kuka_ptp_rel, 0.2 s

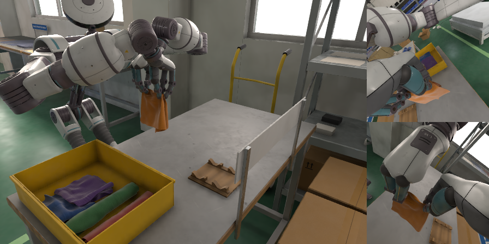R joints 118 41 -64 90 113 -86 -37, 731 -109 1137, -4 0 -100, -1 100 0, 0, tips 22 45 154, 30 64 155, 6 63 155. L joints 126 29 -76 104 106 -69 -14, 632 -108 1137, 3 1 -100, -1 100 1, 0, tips 21 -48 152, 28 -67 153, 6 -65 156. Torso joints 388. Base. Camera 1401 -816 1465, -57 71 -42, 78 63 1

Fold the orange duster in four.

R: PTP_REL {A1 0.02, A2 -0.02, A3 -0.01, A4 0.04, A5 -0.02, A6 0.01, A7 0.06}
L: PTP_REL {A1 0.00, A2 0.06, A3 0.02, A4 0.06, A5 0.01, A6 0.01, A7 0.01}
SET_base({forward 5.0, left -30.0, turn_left 0.04})
